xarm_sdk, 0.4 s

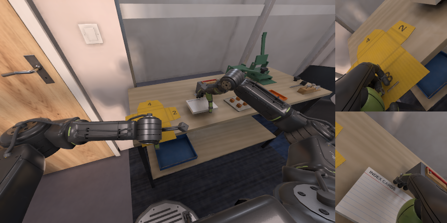R 522 -357 844, 0 1 -100, 100 -1 0, 96, tips 15 -22 118, 21 114 120, 4 114 121, -12 115 117, -28 109 99. L 387 -56 802, -5 1 -100, -99 13 5, 22, tips 16 -21 106, 16 -73 109, 6 -44 74, -10 -40 66, -21 -39 60. Base. Camera 102 -25 1243, 71 -20 -68, -27 -96 0
right.set_servo_cartesian([522.2, -356.6, 844.0, -179.8, -0.4, 89.6])
right.set_gripper_position(850)
right.move_thumb(15.2, -22.1, 117.9)
right.move_index(21.0, 114.2, 119.5)
right.move_middle(3.9, 113.8, 121.2)
right.move_ring(-12.5, 114.9, 116.9)
right.move_little(-27.8, 108.7, 99.2)
left.set_servo_cartesian([386.8, -55.6, 801.7, 177.1, 0.0, -97.4])
left.set_gripper_position(197)
left.move_thumb(16.4, -21.0, 106.5)
left.move_index(16.4, -72.9, 108.5)
left.move_middle(6.1, -43.7, 74.0)
left.move_ring(-9.9, -40.5, 65.8)
left.move_little(-21.5, -39.3, 59.8)
base.move(0.0, 0.0, 0.0)

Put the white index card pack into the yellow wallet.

right.set_servo_cartesian([522.1, -356.6, 844.2, -179.8, -0.3, 89.6])
right.set_gripper_position(783)
right.move_thumb(15.2, -5.3, 124.2)
right.move_index(21.0, 107.7, 123.2)
right.move_middle(3.9, 107.0, 124.8)
right.move_ring(-12.5, 98.0, 121.2)
right.move_little(-27.5, 93.8, 107.4)
left.set_servo_cartesian([402.4, -29.0, 827.6, 179.4, -1.2, -106.0])
left.set_gripper_position(195)
left.move_thumb(16.2, -20.8, 106.6)
left.move_index(16.3, -72.9, 107.6)
left.move_middle(6.1, -43.7, 74.1)
left.move_little(-21.3, -39.3, 60.0)
base.move(0.1, 0.0, 0.0)
